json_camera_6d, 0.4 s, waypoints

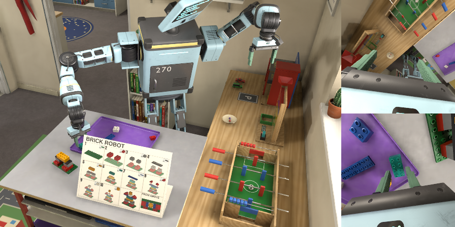R -491 162 1677, -3 80 60, -76 37 -54, 40. L 446 -256 1501, -3 81 59, -97 12 -21, 110. Base. Camera 1175, 3 -81 -59
{"right": {"position": [-0.491, 0.162, 1.677], "rotation": [0.652, 0.469, -0.595, -0.757, 0.372, -0.537], "gripper": 0.040}, "left": {"position": [0.446, -0.256, 1.501], "rotation": [0.242, 0.574, -0.782, -0.970, 0.122, -0.211], "gripper": 0.110}, "base": [0.000, 0.000, 0.000]}

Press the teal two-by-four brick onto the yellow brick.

{"right": {"position": [-0.491, 0.180, 1.691], "rotation": [0.653, 0.469, -0.595, -0.757, 0.372, -0.537], "gripper": 0.040}, "left": {"position": [0.446, -0.256, 1.501], "rotation": [0.242, 0.575, -0.782, -0.970, 0.122, -0.211], "gripper": 0.110}, "base": [0.000, 0.000, 0.000]}
